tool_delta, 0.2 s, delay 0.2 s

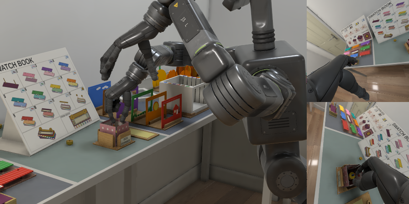R -103 502 1584, 0 100 0, -94 0 -33, 5, tips 15 33 125, 15 62 126, 6 44 75, -10 40 66, -21 39 59. L -49 274 1218, 0 100 0, 100 0 -7, 96, tips 15 12 123, 21 -106 124, 4 -106 125, -13 -107 122, -28 -104 102. Base. Camera 1384, 1 27 96, 100 -2 0

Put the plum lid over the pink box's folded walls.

R453496457500500509513t500491499i500508499m500500500r500500500l500500500 L500500500500500500500 B500500500
